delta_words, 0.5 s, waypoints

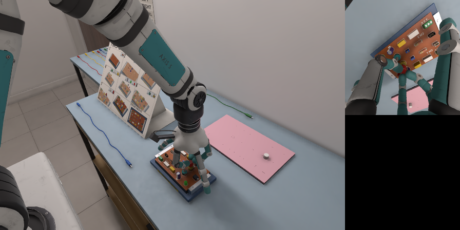R 17 539 452, 0 100 0, 78 0 62, 11, tips 0 -12 133, 106 -35 135, 9 12 133, -8 11 133, -106 -35 134. Base. Camera 1403, -4 61 79, 100 7 0

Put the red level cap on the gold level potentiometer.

R right 0 open 3t500498500i500500500m501501500r499501500l500500500 B500500500
